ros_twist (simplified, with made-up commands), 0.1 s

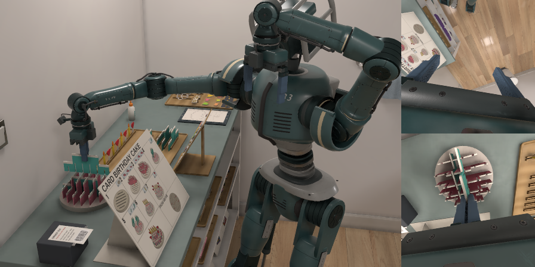R 544 -492 162, 0 1 -100, -76 -65 -1, 2. L 314 161 540, 0 0 -100, 0 100 0, 110. Base. Camera 1218 1054 1001, -56 -72 -42, -79 62 -1

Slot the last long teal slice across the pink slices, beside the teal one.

right_twist: {linear: {x: 0.000, y: 0.000, z: -0.049}, angular: {x: 0.00, y: 0.00, z: 0.00}}
right_gripper: {position: 0.000}
left_twist: {linear: {x: 0.000, y: 0.000, z: 0.000}, angular: {x: 0.00, y: 0.00, z: 0.00}}
left_gripper: {position: 0.110}
cmd_vel: {linear: {x: 0.000, y: 0.000}, angular: {z: 0.00}}
